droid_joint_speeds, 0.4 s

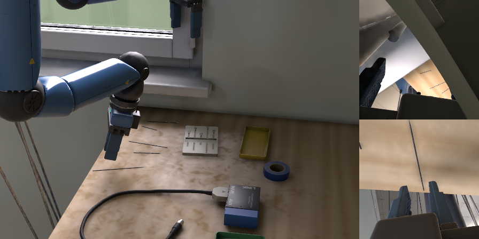R joints -22 -15 102 11 -99 46, 265 -93 832, -25 11 -96, -38 -92 0, 29. L joints -13 32 82 0 -114 13, 595 99 1036, 0 0 -100, 0 -100 0, 94. Torso joints 792. Camera -174 -1144 1507, 46 76 -46, 86 -52 0

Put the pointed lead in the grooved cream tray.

[0.05, 0.02, -0.17, -0.01, 0.14, -0.06, 0.76, 0.00, 0.00, 0.00, 0.00, 0.00, 0.00, 0.00, 0.000]
